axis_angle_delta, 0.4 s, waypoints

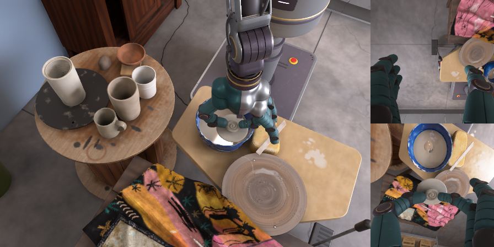R 651 68 806, 0 4 -100, -39 92 4, 32, tips 0 -33 208, 37 124 232, 0 27 211, -37 125 232. L 751 643 919, 0 0 -100, 0 -100 0, 202, tips 0 120 232, 37 -117 234, 0 -117 234, -37 -117 234. Camera 1130 149 1640, -43 -22 -87, -47 88 1

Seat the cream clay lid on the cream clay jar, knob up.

right position: 1.1 -15.2 1.7; rotation: -0.04 0.06 -1.00 13.8; gripper: 1.7; thumb: 0.0 0.4 -0.2; index: 0.0 0.0 0.0; middle: 0.0 -0.6 -0.3; ring: 0.0 0.0 0.0
left position: 0.0 0.0 0.0; rotation: 0.64 -0.77 -0.03 0.3; thumb: 0.0 0.0 0.0
